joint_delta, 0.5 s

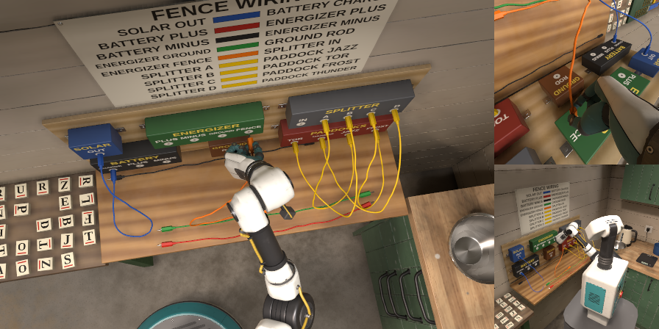R joints 34 44 104 53 -89 -98, 566 -445 248, 74 -43 -52, 14 85 -50, 2, tips 15 35 124, 16 58 126, 7 45 62, -11 43 56, -22 42 51. Torso joints 428. Base. Camera 244 -340 1293, 26 -8 -96, -29 -96 0

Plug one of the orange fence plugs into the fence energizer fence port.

R522476475480490481498t500509497i501491497m500500501r500500500l501499501
